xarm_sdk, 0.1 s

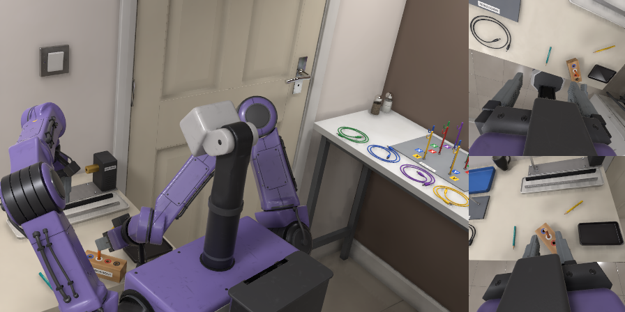R 435 -28 116, 74 0 -67, 0 -100 0, 34. L 502 106 241, 0 0 -100, 0 -100 0, 94. Camera -627 780 1135, 57 -66 -49, -70 -70 13
right.set_servo_cartesian([435.1, -27.7, 116.0, -179.7, -47.8, -0.3])
right.set_gripper_position(308)
left.set_servo_cartesian([501.7, 106.1, 241.2, -180.0, 0.0, 0.0])
left.set_gripper_position(850)

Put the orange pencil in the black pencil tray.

right.set_servo_cartesian([435.6, -27.9, 115.4, -179.7, -47.9, -0.2])
left.set_servo_cartesian([501.6, 106.1, 241.4, -180.0, 0.0, 0.0])
